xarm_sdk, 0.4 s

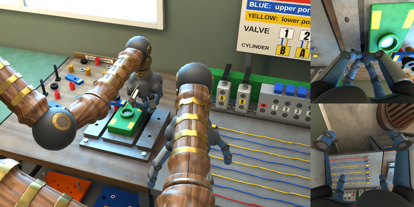R 620 -163 223, 0 0 -100, 0 100 0, 195, tips 0 -110 179, 109 0 179, 0 109 179, -109 0 179. L 658 298 88, 12 13 -98, -99 -6 -13, 5, tips 0 12 178, 12 0 178, 0 -12 179, -12 0 179. Base. Camera 328 -757 952, 25 75 -61, 94 -34 -3
right.set_servo_cartesian([620.2, -162.9, 222.7, 179.9, -0.1, 180.0])
right.set_gripper_position(850)
right.move_thumb(0.0, -109.6, 178.9)
right.move_index(109.4, 0.0, 179.0)
right.move_middle(0.0, 109.4, 179.0)
right.move_ring(-109.4, 0.0, 179.0)
left.set_servo_cartesian([657.9, 298.2, 87.9, -172.5, 6.8, -85.5])
left.set_gripper_position(20)
left.move_thumb(0.0, 11.7, 177.9)
left.move_index(11.7, 0.0, 178.2)
left.move_middle(-0.3, -12.5, 178.8)
left.move_ring(-12.5, 0.2, 178.8)
base.move(0.0, 0.0, 0.0)

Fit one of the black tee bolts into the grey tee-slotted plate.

right.set_servo_cartesian([620.4, -162.9, 222.6, 180.0, -0.1, 180.0])
left.set_servo_cartesian([658.7, 298.9, 86.4, -172.2, 7.3, -85.5])
left.set_gripper_position(42)
left.move_thumb(0.0, 14.7, 177.6)
left.move_index(14.2, -0.4, 177.8)
left.move_middle(-0.7, -15.2, 178.8)
left.move_ring(-15.3, 0.0, 178.8)
